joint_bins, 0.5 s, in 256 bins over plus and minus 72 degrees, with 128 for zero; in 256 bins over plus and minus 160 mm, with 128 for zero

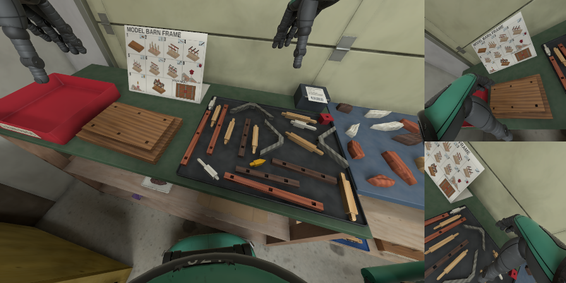R joints 82 49 -37 112 63 -109 43, 501 -215 312, 0 0 -100, 100 0 0, 96, tips 15 -12 123, 21 106 124, 4 106 125, -13 107 122, -28 104 102. L joints 86 61 -35 122 76 -109 48, 437 243 330, 0 0 -100, -100 0 0, 96, tips 15 12 123, 21 -106 124, 4 -106 125, -13 -107 122, -28 -104 102. Torso joints 238. Base. Camera 139 -4 442, 62 -6 -79, -9 -100 1

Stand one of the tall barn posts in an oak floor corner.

128 127 127 127 127 128 128 255 128 128 128 128 128 128 128 128 128 128 128 128 128 128 128 127 129 128 128 128 129 127 255 128 128 128 128 128 128 128 128 128 128 128 128 128 128 128 128 134 139 129
